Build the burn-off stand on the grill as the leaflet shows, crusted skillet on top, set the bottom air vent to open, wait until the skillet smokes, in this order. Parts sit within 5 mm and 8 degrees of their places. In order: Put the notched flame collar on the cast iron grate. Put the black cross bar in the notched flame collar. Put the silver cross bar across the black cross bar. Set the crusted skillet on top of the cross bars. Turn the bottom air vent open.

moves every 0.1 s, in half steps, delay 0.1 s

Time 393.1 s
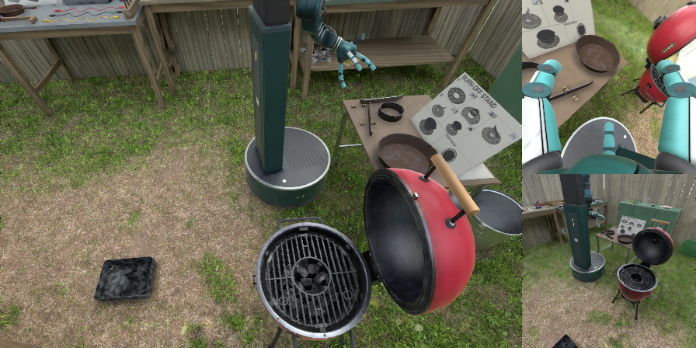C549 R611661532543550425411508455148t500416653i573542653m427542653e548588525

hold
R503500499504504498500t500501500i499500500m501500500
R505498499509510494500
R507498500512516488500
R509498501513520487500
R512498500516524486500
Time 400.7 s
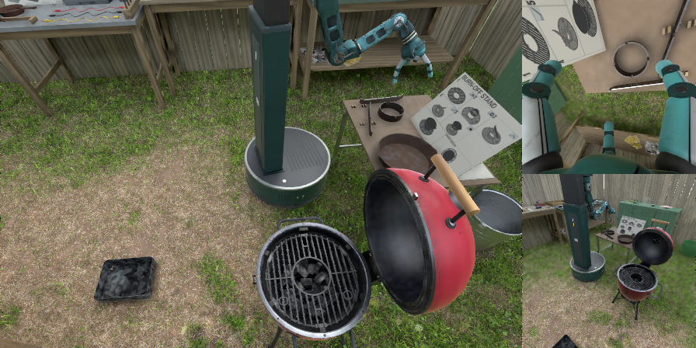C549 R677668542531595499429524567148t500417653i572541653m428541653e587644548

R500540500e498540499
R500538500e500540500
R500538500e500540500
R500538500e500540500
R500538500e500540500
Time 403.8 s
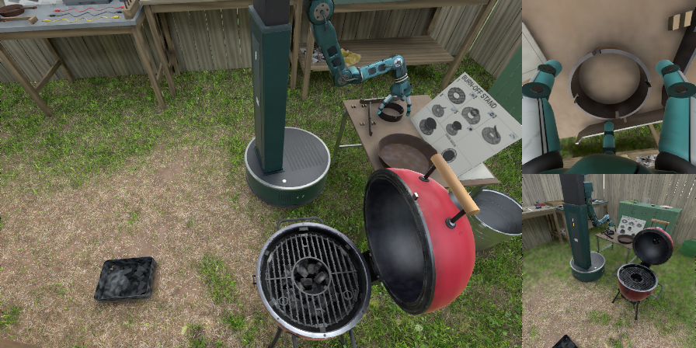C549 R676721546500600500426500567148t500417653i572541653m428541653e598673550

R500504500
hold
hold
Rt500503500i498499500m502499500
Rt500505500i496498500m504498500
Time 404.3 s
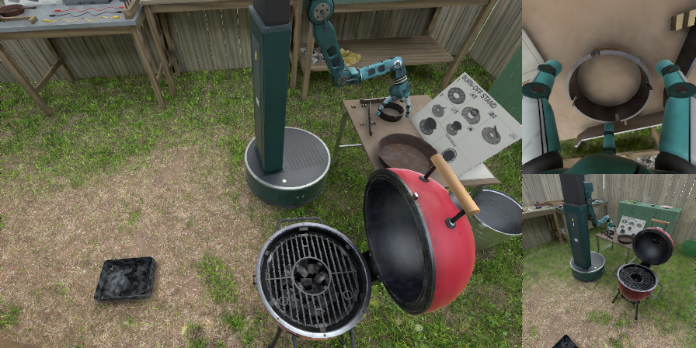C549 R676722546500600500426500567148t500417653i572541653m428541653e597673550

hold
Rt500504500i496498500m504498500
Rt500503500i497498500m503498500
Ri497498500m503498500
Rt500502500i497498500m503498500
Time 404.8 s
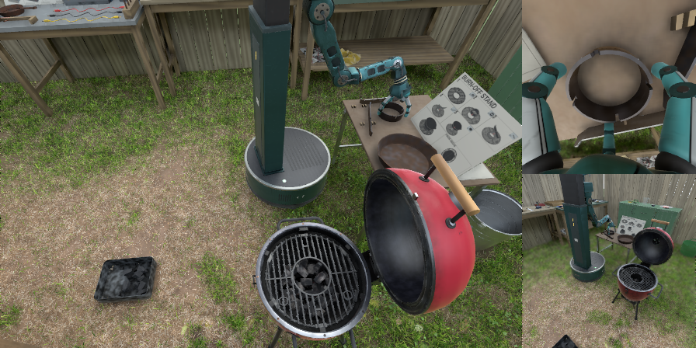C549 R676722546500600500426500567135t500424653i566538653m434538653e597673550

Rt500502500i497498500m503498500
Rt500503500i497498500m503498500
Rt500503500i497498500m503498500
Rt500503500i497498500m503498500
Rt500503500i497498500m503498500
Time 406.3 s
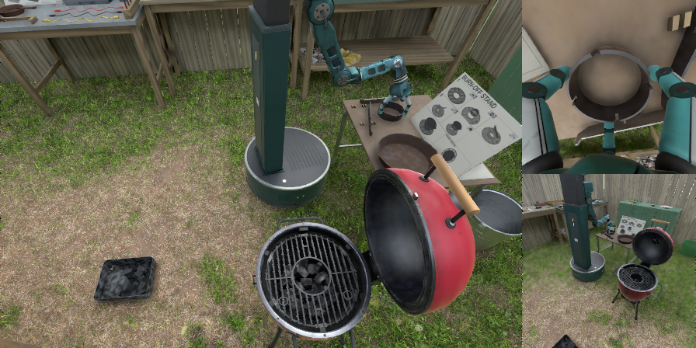C549 R676720546500600500426500567119t500431653i559534653m443533653e597673550

R500422500
R499430502
R500448500
R500472500
hold
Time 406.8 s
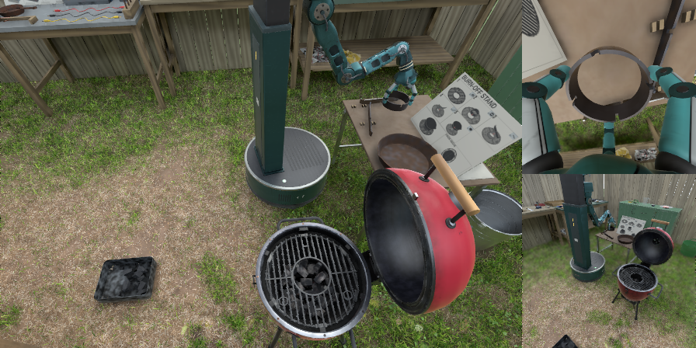C549 R676704546501600500426500567119t500431653i559534653m443533653e601671551

hold
hold
B500500497
B500500491
B500500483
B500500476
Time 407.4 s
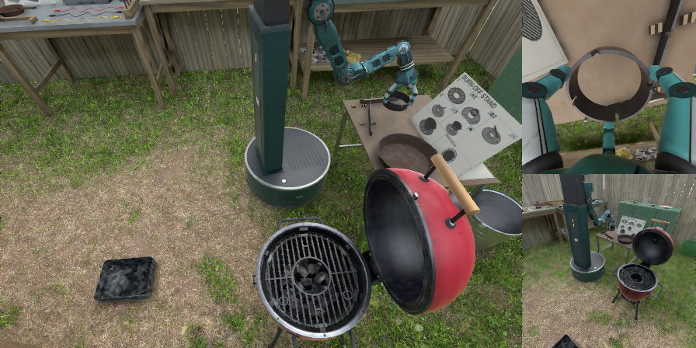C549 R676704544500600500427500568119t500431653i559534653m443533653e601671550

B500500470
B500500464
R499496497 B500500458
B500500452
B500500447
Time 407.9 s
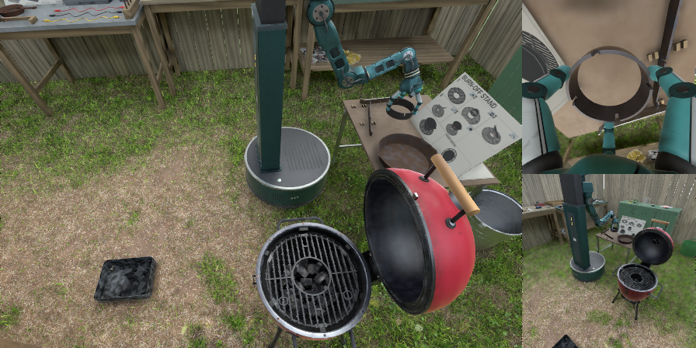C549 R675704525500600500437500577119t500431653i559534653m443533653e602671542

B500500442
B500500437
B500500433
B500500429
R498496499 B500500425
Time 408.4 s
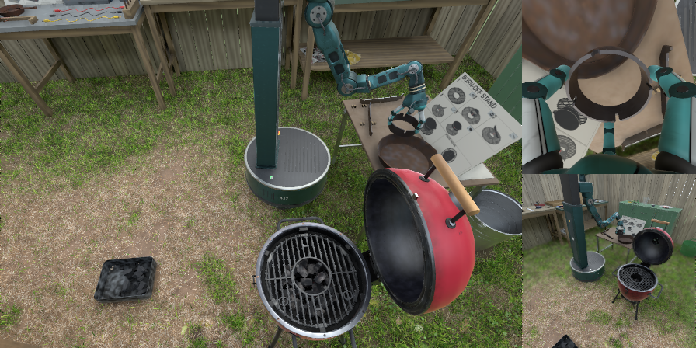C549 R666704490500600500459500591119t500431653i559534653m443533653e600671525

B500500422
R498496499500502500500 B500500421
R500496500i462480497 B500500419
B500500416
B500500416
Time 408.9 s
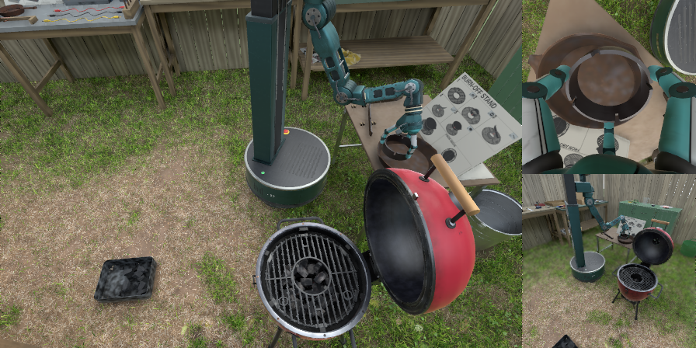C549 R644704454500600500490500599119t500431653i559534653m443533653e592670507

B500500416
Ri462480497 B500500417
Ri462480497 B500500417
Ri462480497 B500500419
Ri462480497 B500500420
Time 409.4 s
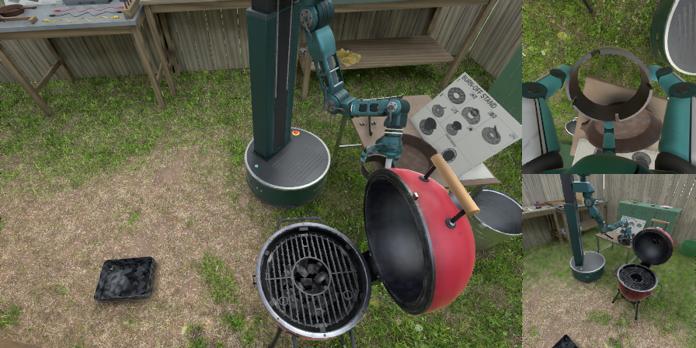C549 R615704428500600500518500598119t500431653i559534653m443533653e582670495

Ri462480497 B500500423
Ri462480497 B500500426
Ri462480497 B500500430
Ri462480497 B500500434
Ri462480497 B500500439
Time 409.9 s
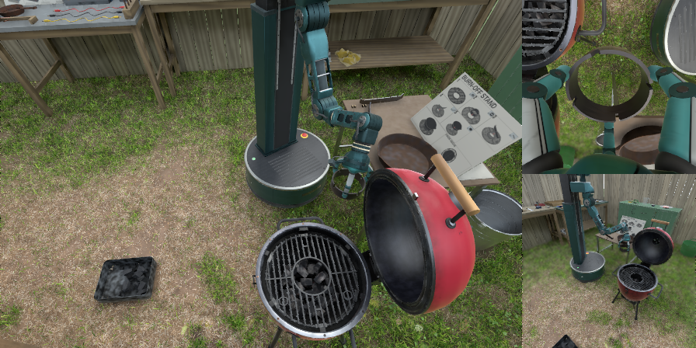C549 R580704411500600500545500589119t500431653i559534653m443533653e567670485

Ri462480497 B500500444
R502496501i462480497 B500500449
Ri462480497 B500500454
Ri462480497 B500500460
Ri462480497 B500500466
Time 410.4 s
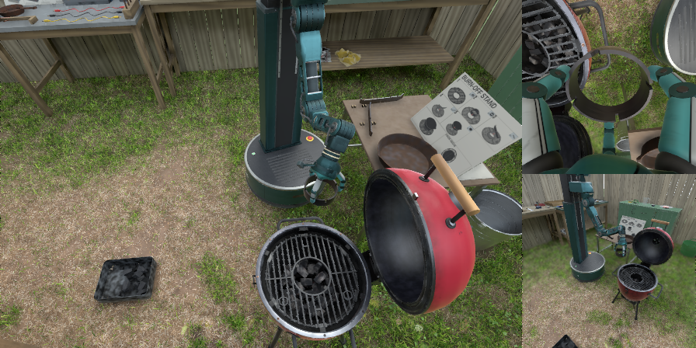C549 R554704405500600500562500578119t500431653i559534653m443533653e554670480

R502496501i462480497 B500500473
R502496501500498500500i462480497 B500500480
Ri462480497 B500500486
R502496501i462480497 B500500492
Ri462480497 B503500498
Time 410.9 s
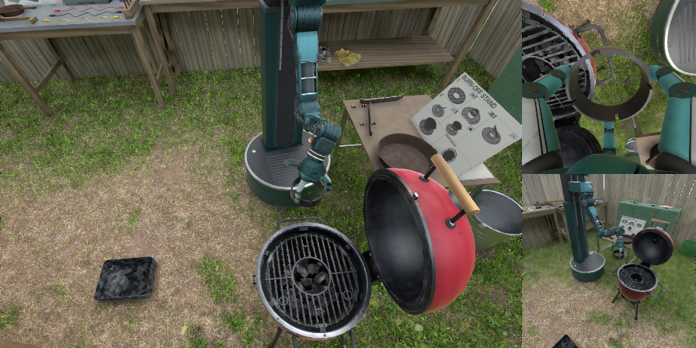C549 R543704405500600500568500573119t500431653i559534653m443533653e549671479

Ri462480497 B511500501
Ri462480497 B523500501
Ri462480497 B536500501
R500500496i462480497 B546500501
Ri462480497 B554500500
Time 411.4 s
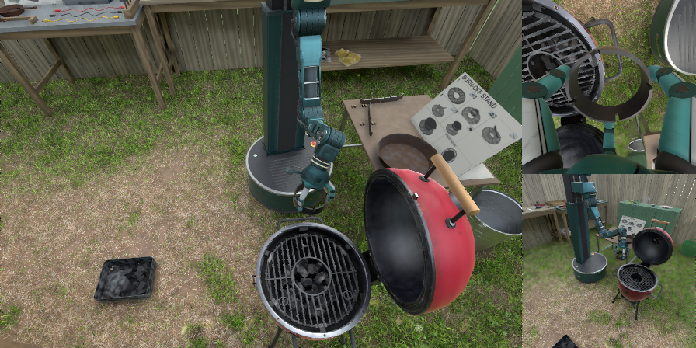C549 R546704390500600500568500574119t500431653i559534653m443533653e552671465

Ri462480497 B559500500
Ri462480497 B563500501
Ri462480497 B563500501
Ri462480497 B561500501
Ri462481497 B556500500
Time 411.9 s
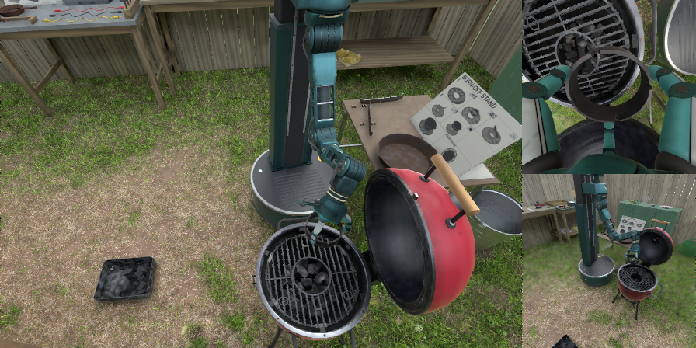C549 R553704361500600500568500574119t500431653i559534653m443533653e558671438

Ri462481497 B550500500
Ri462481497 B541500500
Ri461481497 B530500500
Ri461481497 B518500500
Ri461481497
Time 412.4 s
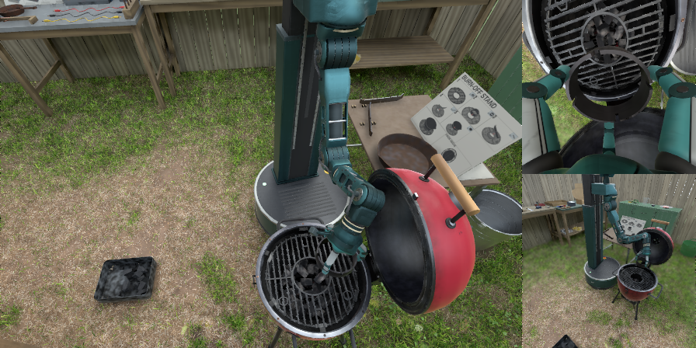C549 R558704338500600500568500574119t500431653i559534653m443533653e563670414

Ri461481497
Ri461481497
Ri461481497
Ri461481497
Ri461481497
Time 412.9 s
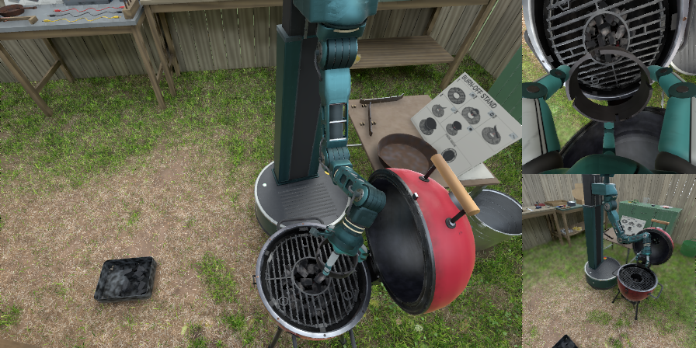C549 R558704338500600500568500574119t500431653i559534653m443533653e564671412

Ri461481497
Ri461481497
Ri461481497
Ri461481497
R500496500497500501500i461481497
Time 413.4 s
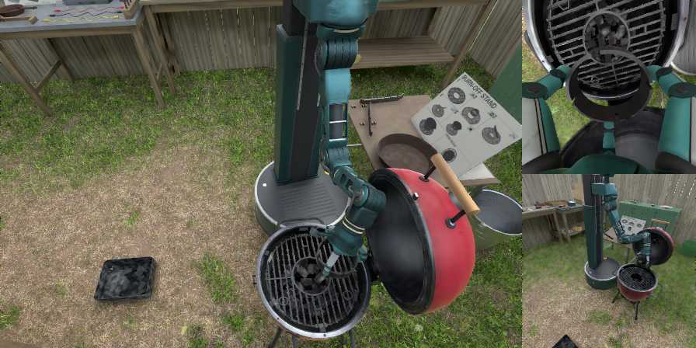C549 R558704338500600500568500574119t500431653i559534653m443533653e564671412

R497498501493500500500i461481497
R496502500486502501500i461481497
R492504498479502499500i461481497
R489506495475500499500i461481496m535481496
R482512496471500501500i461481497
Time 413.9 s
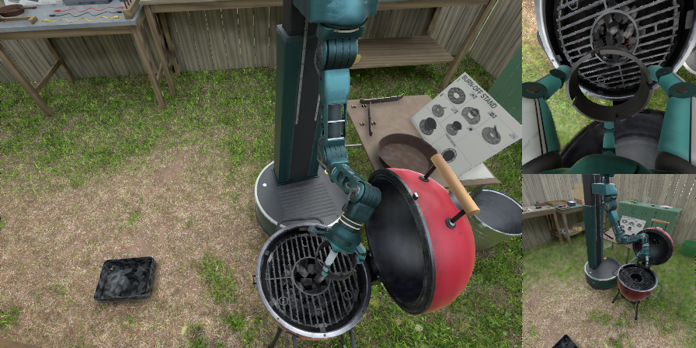C549 R557705337500599488568509573119t500431653i559534653m443533653e563673417

R475520494470498503500i461481497
R465534493472496504500i461481497
R456548495482496506500i461481496m535481496
R456558499502498504500i461481496m535481496
R458558503520498503500i461481497
